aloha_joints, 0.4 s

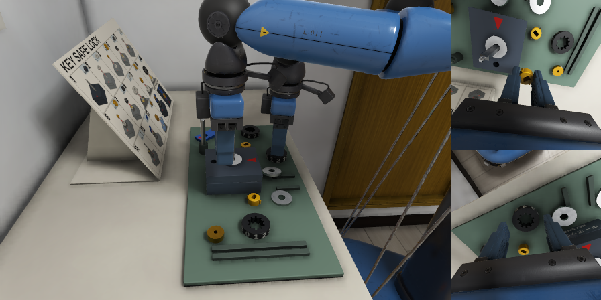R joints -22 -1 90 0 -89 36, 406 -85 52, 0 0 -100, 24 97 0, 60. L joints -19 22 73 0 -95 20, 543 58 124, 0 0 -100, -3 100 0, 23. Torso joints 815. Base. Camera 576 501 426, -7 -83 -55, -100 7 1
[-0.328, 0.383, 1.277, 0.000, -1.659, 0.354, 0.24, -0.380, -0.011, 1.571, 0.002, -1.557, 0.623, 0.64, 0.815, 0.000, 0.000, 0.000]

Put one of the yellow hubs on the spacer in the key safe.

[-0.451, 0.404, 1.380, -0.002, -1.788, -0.086, 0.11, -0.381, -0.011, 1.571, 0.001, -1.557, 0.624, 0.64, 0.815, 0.000, 0.000, 0.000]
